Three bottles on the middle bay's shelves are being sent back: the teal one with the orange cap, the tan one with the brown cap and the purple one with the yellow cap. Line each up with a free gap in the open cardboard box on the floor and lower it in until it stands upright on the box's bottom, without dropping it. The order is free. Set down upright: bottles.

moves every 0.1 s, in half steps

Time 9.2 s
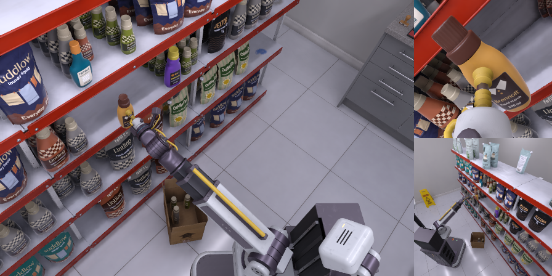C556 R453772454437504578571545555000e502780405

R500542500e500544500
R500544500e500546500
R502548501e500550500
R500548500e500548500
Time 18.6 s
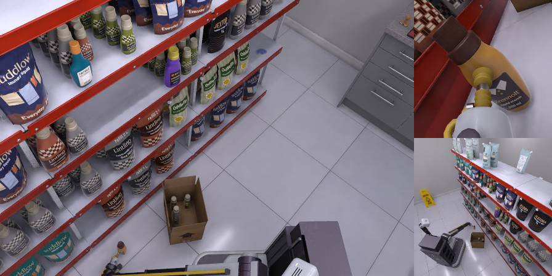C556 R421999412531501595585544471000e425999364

hold
hold
R500502500500500500530
hold
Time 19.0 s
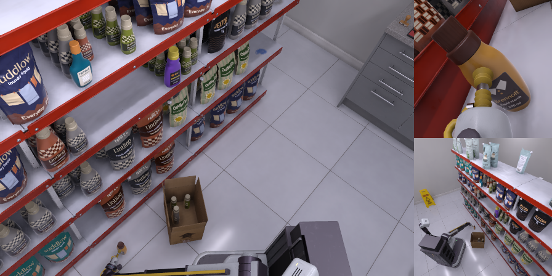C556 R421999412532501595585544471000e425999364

hold
hold
hold
hold
R499500498
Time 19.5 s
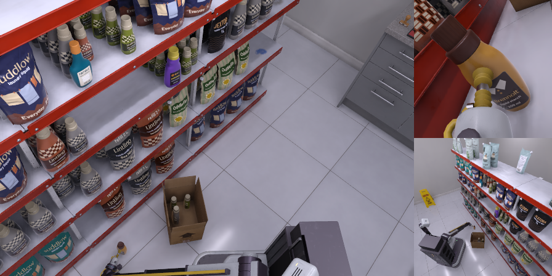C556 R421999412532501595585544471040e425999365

R494498482498500499500
R488496466496500501500
R487486462491500504500
R490478468486500507500
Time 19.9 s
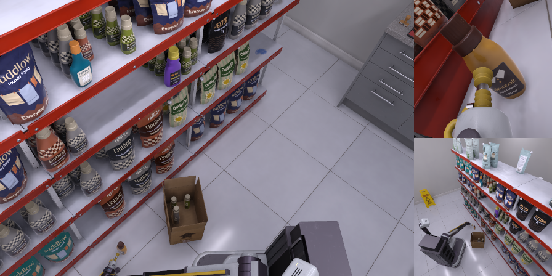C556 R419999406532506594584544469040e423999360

R495466480477502510500
R496458491470502513500
R499450496467502516500
R499450498465502516500
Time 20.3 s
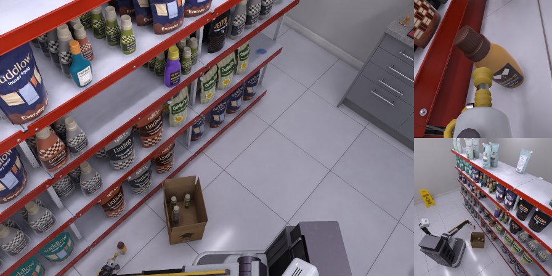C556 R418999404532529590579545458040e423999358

R499448498465502516500
R499450498465502516500
R501454502465502516500
R504454509465502516500
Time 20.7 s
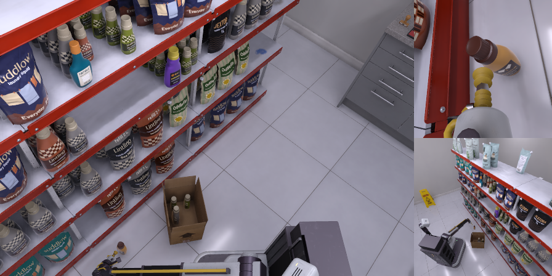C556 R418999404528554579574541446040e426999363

R506456518465502516500
R509458523463500515500
R508462525467500514500
R508464525470502513500
